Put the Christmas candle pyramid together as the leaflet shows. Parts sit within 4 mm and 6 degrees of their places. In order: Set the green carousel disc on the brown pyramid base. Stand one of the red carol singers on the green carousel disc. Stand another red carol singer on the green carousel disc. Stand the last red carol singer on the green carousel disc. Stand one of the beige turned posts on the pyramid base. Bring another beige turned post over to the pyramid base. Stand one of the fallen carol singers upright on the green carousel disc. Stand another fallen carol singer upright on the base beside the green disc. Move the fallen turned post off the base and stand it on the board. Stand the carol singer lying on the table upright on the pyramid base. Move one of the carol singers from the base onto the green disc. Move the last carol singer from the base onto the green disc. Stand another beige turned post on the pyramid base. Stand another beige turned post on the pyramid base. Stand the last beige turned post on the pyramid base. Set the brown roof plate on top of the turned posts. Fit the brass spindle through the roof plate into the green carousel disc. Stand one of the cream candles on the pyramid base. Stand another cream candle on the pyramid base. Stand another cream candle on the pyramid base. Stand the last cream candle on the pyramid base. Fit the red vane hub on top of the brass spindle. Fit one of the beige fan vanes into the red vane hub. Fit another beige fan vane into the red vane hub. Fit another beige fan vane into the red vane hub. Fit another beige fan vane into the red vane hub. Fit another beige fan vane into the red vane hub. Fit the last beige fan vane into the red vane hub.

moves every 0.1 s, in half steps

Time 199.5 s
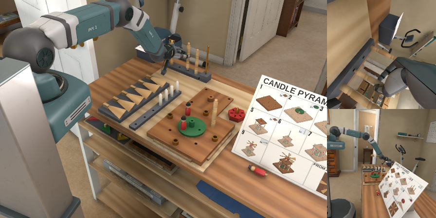C539 R529685579587539530466504594004t516533624i516559626m507544567e464594486

hold
hold
hold
R500500500500500500500
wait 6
R500500497
hold
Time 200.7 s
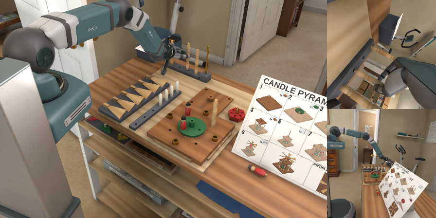C539 R529685579587539530465504594004t516533624i516559626m507544567e464594486

hold
R500500500
R500502500
R500504500
hold
R500504500
